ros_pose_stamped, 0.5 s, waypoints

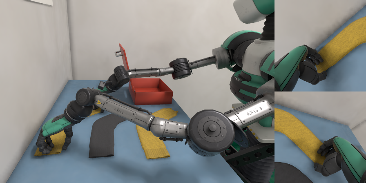R 700 -31 15, 6 -1 -100, 92 -39 6, 29, tips 15 26 124, 21 70 125, 4 69 125, -12 70 122, -28 72 109. L 737 255 16, 5 0 -100, -98 -21 -5, 29, tips 15 -25 124, 21 -69 126, 4 -69 125, -12 -70 122, -27 -72 109. Base. Camera 428 693 418, 12 -92 -37, -99 -15 6
right_pose: {position: {x: 0.7001, y: -0.0314, z: 0.0154}, orientation: {x: 0.834, y: 0.552, z: 0.024, w: 0.019}}
right_gripper: {position: 0.0289}
right_thumb: {thumb_x: 0.0148, thumb_y: 0.0256, thumb_z: 0.1236}
right_index: {index_x: 0.0209, index_y: 0.0695, index_z: 0.1254}
right_middle: {middle_x: 0.0041, middle_y: 0.0694, middle_z: 0.1253}
right_ring: {ring_x: -0.0124, ring_y: 0.0699, ring_z: 0.1217}
right_little: {little_x: -0.0279, little_y: 0.0723, little_z: 0.1092}
left_pose: {position: {x: 0.7372, y: 0.2548, z: 0.0156}, orientation: {x: -0.778, y: 0.628, z: -0.019, w: 0.018}}
left_gripper: {position: 0.0286}
left_thumb: {thumb_x: 0.0146, thumb_y: -0.0255, thumb_z: 0.1240}
left_index: {index_x: 0.0209, index_y: -0.0688, index_z: 0.1256}
left_middle: {middle_x: 0.0041, middle_y: -0.0694, middle_z: 0.1253}
left_ring: {ring_x: -0.0124, ring_y: -0.0701, ring_z: 0.1217}
left_little: {little_x: -0.0275, little_y: -0.0722, little_z: 0.1089}
base: {forward: 0.0000, left: 0.0000, turn_left: 0.000}

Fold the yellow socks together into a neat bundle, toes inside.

right_pose: {position: {x: 0.7051, y: -0.0336, z: 0.0098}, orientation: {x: 0.834, y: 0.551, z: 0.021, w: 0.020}}
right_gripper: {position: 0.0159}
right_thumb: {thumb_x: 0.0146, thumb_y: 0.0317, thumb_z: 0.1246}
right_index: {index_x: 0.0209, index_y: 0.0610, index_z: 0.1255}
right_middle: {middle_x: 0.0041, middle_y: 0.0608, middle_z: 0.1254}
right_ring: {ring_x: -0.0124, ring_y: 0.0612, ring_z: 0.1218}
right_little: {little_x: -0.0271, little_y: 0.0636, little_z: 0.1092}
left_pose: {position: {x: 0.7421, y: 0.2572, z: 0.0095}, orientation: {x: -0.778, y: 0.628, z: -0.017, w: 0.017}}
left_gripper: {position: 0.0157}
left_thumb: {thumb_x: 0.0146, thumb_y: -0.0307, thumb_z: 0.1244}
left_index: {index_x: 0.0209, index_y: -0.0591, index_z: 0.1258}
left_middle: {middle_x: 0.0041, middle_y: -0.0608, middle_z: 0.1254}
left_ring: {ring_x: -0.0124, ring_y: -0.0614, ring_z: 0.1217}
left_little: {little_x: -0.0276, little_y: -0.0635, little_z: 0.1089}
base: {forward: 0.0001, left: 0.0000, turn_left: 0.000}
